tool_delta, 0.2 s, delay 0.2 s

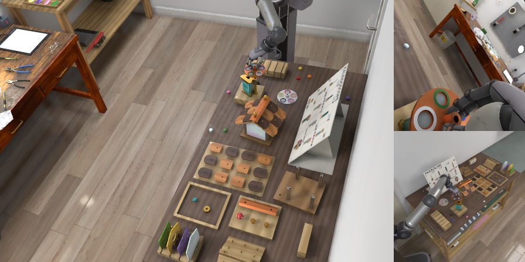R 101 1318 1439, -4 100 0, -100 -4 6, 10, tips 13 29 104, 20 51 106, 5 51 105, -8 36 47. Base. Camera 1527, -10 77 63, 99 13 0

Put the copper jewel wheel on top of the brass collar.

R500498512500500500490t501512496i499492498m500493497r500500500 B500500500
